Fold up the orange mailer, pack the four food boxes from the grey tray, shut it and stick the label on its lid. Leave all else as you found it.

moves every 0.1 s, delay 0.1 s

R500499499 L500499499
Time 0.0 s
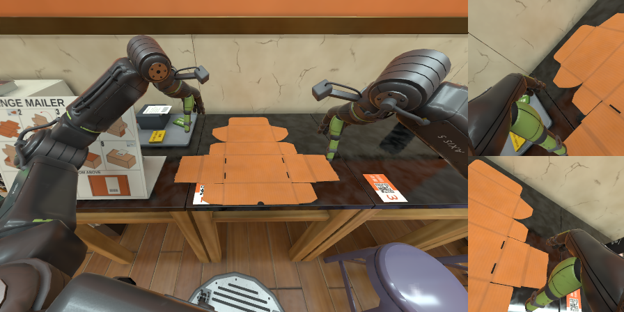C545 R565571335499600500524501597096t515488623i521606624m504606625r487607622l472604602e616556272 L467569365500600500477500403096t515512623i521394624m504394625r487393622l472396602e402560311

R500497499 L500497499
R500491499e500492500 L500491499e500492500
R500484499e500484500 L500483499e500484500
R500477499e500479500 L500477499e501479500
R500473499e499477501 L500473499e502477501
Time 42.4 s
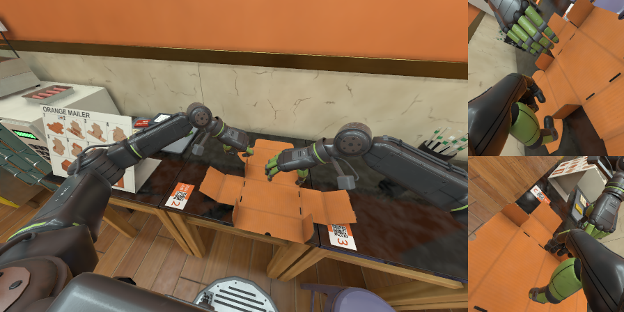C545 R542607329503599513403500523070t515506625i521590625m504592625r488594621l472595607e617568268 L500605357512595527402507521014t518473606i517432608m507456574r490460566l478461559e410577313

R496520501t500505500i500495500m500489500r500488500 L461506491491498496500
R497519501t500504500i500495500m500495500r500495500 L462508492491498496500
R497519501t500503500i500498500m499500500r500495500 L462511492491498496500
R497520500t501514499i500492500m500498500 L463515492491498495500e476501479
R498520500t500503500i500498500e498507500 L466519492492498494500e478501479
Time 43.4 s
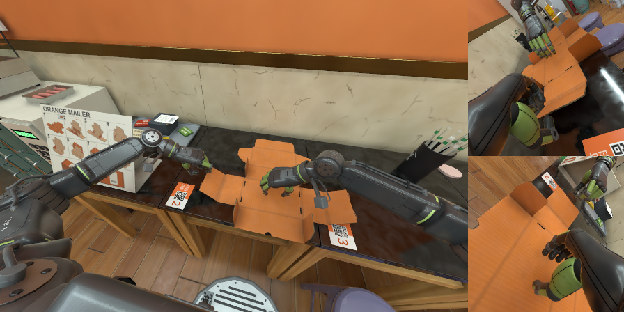C545 R540628330503599513403500523049t515515624i521579625m504580625r488581622l473583609e615576268 L469623350531595504405530510014t518473606i517432608m507456574r490460566l478461559e389581293

R501515499 L514516495
R501514499 L517513494
R500513499 L515507495t500495500i500505500
R500508499 L513498496
Rt501500500 L511492497i501505500
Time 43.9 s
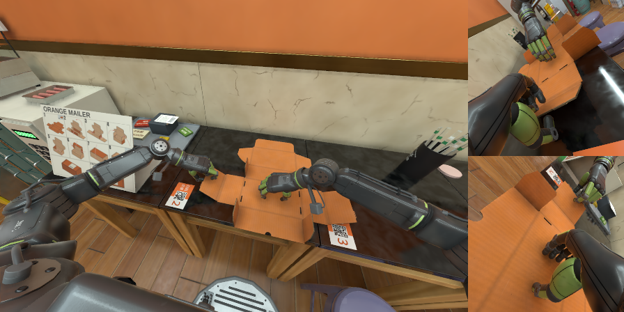C545 R540635331503599514403499523052t514513624i521579625m504580625r488581622l473583609e614580268 L475630348531595504405531509011t518471606i517435608m507456574r490460566l478461559e391585294

L507493499i501505500
L504496500i501505500
Rt501501501i500502501 L506490499t500498500i500505500
Ri500503501 L512482497t500497500i500505500
L518475496500501502500t500502500i501505500
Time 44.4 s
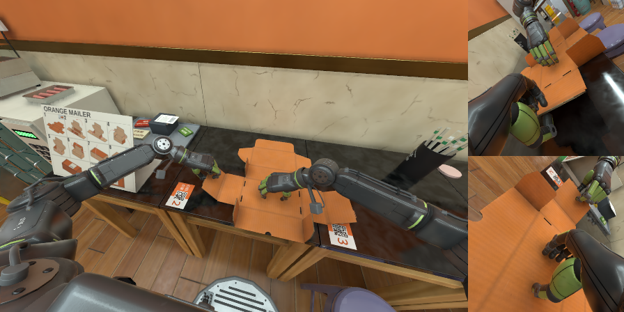C545 R540635331503599514403499523052t514512624i521578625m504580625r488581622l473583609e614580268 L479625347531595504405531509004t518468607i518442608m507456574r490460566l478461559e393585295

Rt502502500 L523472495500503505500i501505500
Ri500504500 L528470494501504511500t500500499i500501499
L532470493502503517500t500492497i500504497m500500499r500500499l501500499
Ri500505500 L536473492503503520500t501485493i502509493m500500497r500500497l501499498e535479536
L538479491503503520500t502483491i503513491l501500497e542478536
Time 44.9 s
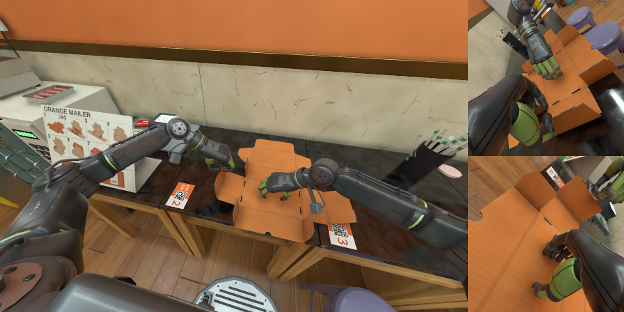C545 R540635331503599514403500523052t515513624i521579625m504580625r488581622l473583609e614580268 L492610344512599505402511515000t518466605i519448606m507456574r490460566l479461559e401579306

Ri500504501 L536485491503502519500t502487493i503511493m500500497r500500497
L534490492503502517500t500500503i500499503m499500502r500500502l500501502
L530495493503502513500t500499503l500500503
L525498493502502509500t499507502i498488502r500500502l500500502
Ri499504500 L514500496501501505500t500509501i498486500m500500501r500500501l500500501
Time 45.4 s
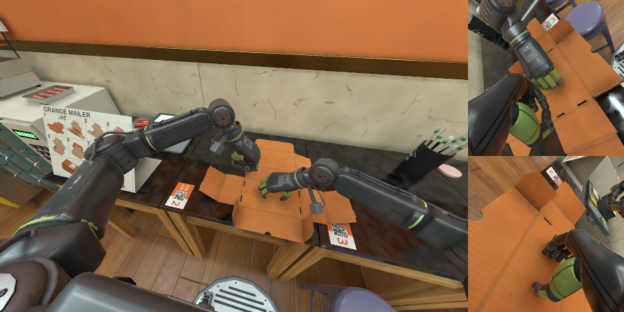C545 R539635331503599514403499523052t515514624i521580625m504580625r488581622l473583609e613580268 L509605340482598510404480519000t518462606i520449608m506456573r490460566l479461559e424570321

Li498488500
Ri499504500 Lt500505500
hold
Rt502500501
Ri500504501 L500496501501501499500
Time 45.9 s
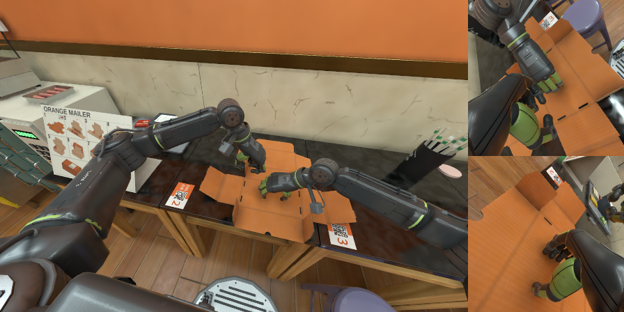C545 R540635331503599514403500523052t515514624i521580625m504580625r488581622l473583609e614580268 L511605339479597511404477519010t517471607i518435608m506456574r490460566l479461559e429569323

L500483510503501497500
Rt502500500 L500472523506502494500
L501484540510503488500
L502504553514504484500
L502526554514503484500
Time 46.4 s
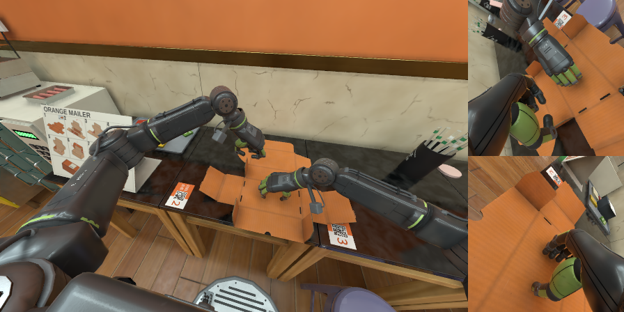C545 R539635331503599514403499523052t515514624i521581626m504580625r488581622l473583609e613580268 L512598353493597523403488521010t517471607i518435608m506456574r490460566l479461559e427567323

L503538546512503487500e497526493
Rt502500500 L502540529507502493500e501521495
Ri500504500 L502533514
L501520505
hold
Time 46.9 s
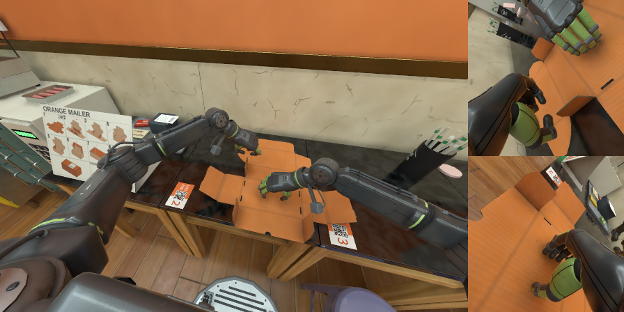C545 R539634331502599514403499523052t515513624i521580626m504580625r488581622l473583609e614580268 L514615371508593536403500523010t517471607i518435608m506456574r490460566l479461559e427578320

hold
hold
L501512500
Ri501503500 L501524501
L501529502
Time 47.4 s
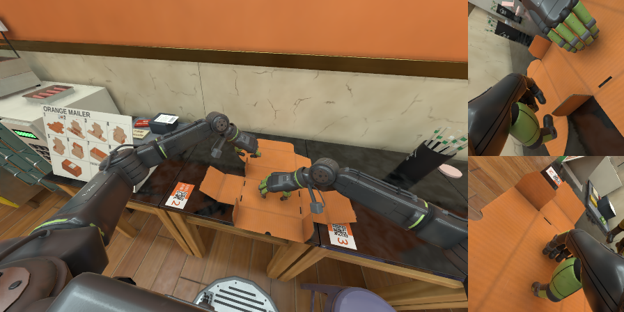C545 R540635331503599514403499523052t515513624i521581625m504580625r488581622l473583609e614580268 L515619371508593536403500523010t517471607i518435608m506456574r490460566l479461559e428580320

L501527502501500500500t500495500i500505500
L500517500
hold
Rt501500501 Lt500498500i501505500
Ri500502500 Li501505500
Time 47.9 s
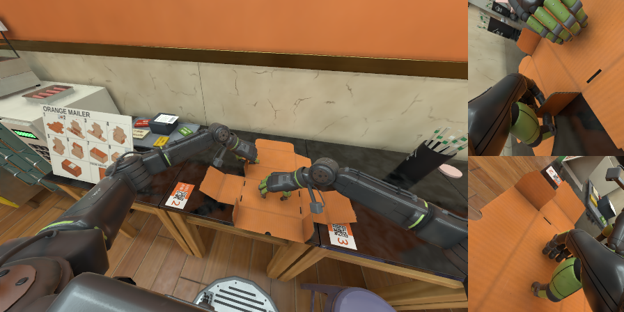C545 R540635331503599514403500523052t516513624i521581625m504580625r488581622l473583609e614580268 L515628372508593537403500523003t517466607i518440608m506457574r490460566l479461559e429585318

Lt500499500i501505500
Lt500497500i500505500
Lt500497500i500505500
Rt501499500 Lt500501499i500501499
Ri500502501 Lt501496497i501504497m500500499r500500499l500500499
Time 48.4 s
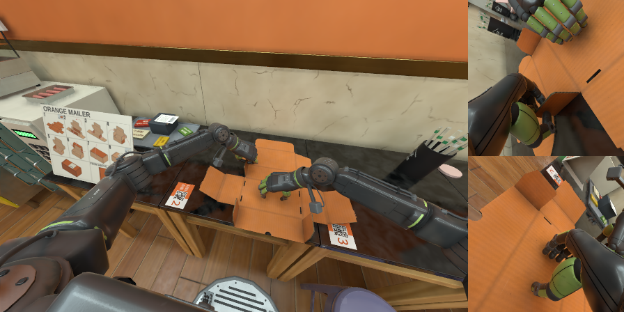C545 R540635331504599514403500523052t515513625i521581625m504580625r488581622l473583609e614580268 L515628372508593536403500523000t517464607i519447608m506457574r490460566l479461559e429585318

Rt500499500 Lt501489493i502509493m500500497r500500497l501500498
Lt503482489i504515489l501500497
Lt502482488i503515488m500500497r500500497
L499495496501500499500t503480488i504517488m500500497r500500497l501499497
L499491491502500499500i504517488m500500497r500500497
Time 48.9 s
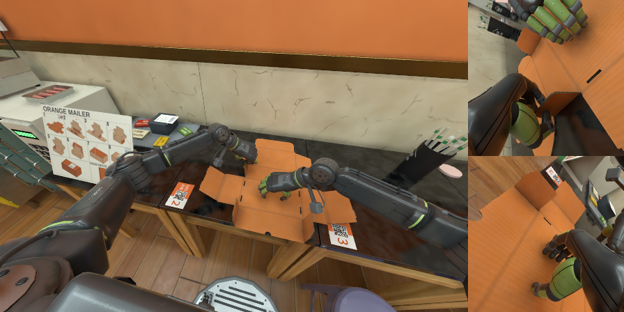C545 R539635331503599514403500523052t515513625i521580626m504580625r488581622l473583609e614580268 L515628372509593537403500523000t518463605i520449606m506456571r490460563l479461557e429585318

L498488487502500499500m500500497r500500497l500500498
L498487483503500500500t503480486m500500497r500500497l500500498
L497487479503500499500
Rt500500499 L497488476503500498500m500500497r500499497l500499498
Ri499502500 L497491475503500499500e482496494
